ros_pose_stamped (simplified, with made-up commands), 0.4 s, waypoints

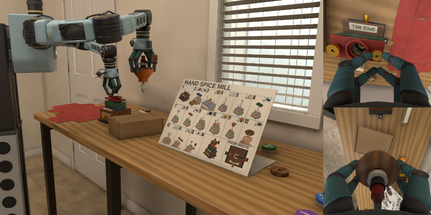R 490 -158 302, 0 0 -100, 92 39 0, 76, tips 19 -45 131, 19 47 131, -19 47 131, -19 -45 131. L 401 150 153, 7 4 -100, -50 87 0, 19, tips 19 17 131, 19 -18 131, -19 -6 127, -19 6 127. Base. Camera 148 -1403 406, 32 92 -21, 95 -33 1
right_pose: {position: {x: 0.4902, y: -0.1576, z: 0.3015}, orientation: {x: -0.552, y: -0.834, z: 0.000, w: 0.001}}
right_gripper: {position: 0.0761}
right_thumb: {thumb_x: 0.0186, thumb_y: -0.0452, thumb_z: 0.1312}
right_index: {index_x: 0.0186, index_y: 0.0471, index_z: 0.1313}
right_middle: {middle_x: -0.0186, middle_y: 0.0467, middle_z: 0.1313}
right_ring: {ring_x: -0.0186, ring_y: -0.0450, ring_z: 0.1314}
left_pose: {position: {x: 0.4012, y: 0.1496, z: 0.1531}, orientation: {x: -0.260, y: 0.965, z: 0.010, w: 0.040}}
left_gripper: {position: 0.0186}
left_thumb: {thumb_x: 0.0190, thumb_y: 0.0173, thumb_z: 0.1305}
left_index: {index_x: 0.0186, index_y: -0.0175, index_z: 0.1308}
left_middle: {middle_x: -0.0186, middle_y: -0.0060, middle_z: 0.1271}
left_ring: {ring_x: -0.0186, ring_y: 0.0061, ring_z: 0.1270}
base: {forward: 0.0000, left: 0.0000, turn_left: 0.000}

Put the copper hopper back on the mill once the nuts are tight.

right_pose: {position: {x: 0.4898, y: -0.1573, z: 0.3029}, orientation: {x: -0.552, y: -0.834, z: 0.000, w: 0.001}}
right_gripper: {position: 0.0614}
right_thumb: {thumb_x: 0.0177, thumb_y: -0.0167, thumb_z: 0.1280}
right_index: {index_x: 0.0266, index_y: 0.0051, index_z: 0.1223}
right_middle: {middle_x: -0.0106, middle_y: 0.0037, middle_z: 0.1223}
right_ring: {ring_x: -0.0156, ring_y: -0.0050, ring_z: 0.1224}
left_pose: {position: {x: 0.3968, y: 0.1552, z: 0.1533}, orientation: {x: -0.437, y: 0.898, z: 0.018, w: 0.037}}
left_gripper: {position: 0.0255}
left_thumb: {thumb_x: 0.0191, thumb_y: 0.0219, thumb_z: 0.1306}
left_index: {index_x: 0.0186, index_y: -0.0225, index_z: 0.1306}
left_middle: {middle_x: -0.0186, middle_y: -0.0105, middle_z: 0.1272}
left_ring: {ring_x: -0.0186, ring_y: 0.0107, ring_z: 0.1272}
base: {forward: 0.0001, left: -0.0001, turn_left: 0.000}
